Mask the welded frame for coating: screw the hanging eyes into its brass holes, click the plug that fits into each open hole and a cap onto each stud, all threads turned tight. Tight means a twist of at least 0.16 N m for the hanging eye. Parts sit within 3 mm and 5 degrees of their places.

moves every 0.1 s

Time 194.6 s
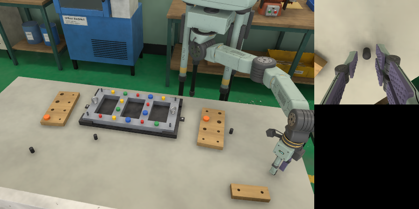C540 R609690382500600501582500558031e611641472

R500513500499500500469
R500509500
R500506500500500500500
hold
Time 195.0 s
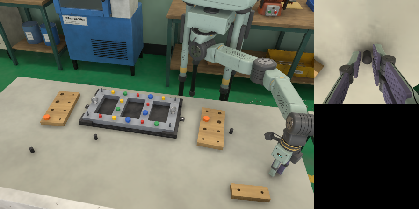C540 R609694382500600500582500558017e613643472

R500501500
hold
hold
hold
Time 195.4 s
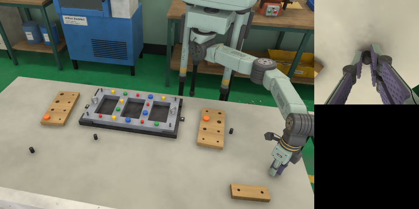C540 R609694382500600500582500558013e613643472

hold
R497489502
R492478505
R478471512
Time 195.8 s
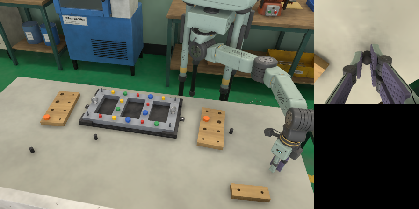C540 R608690383500600500582500558013e613640473

R465474520
R457477524
R454482526
R451485527
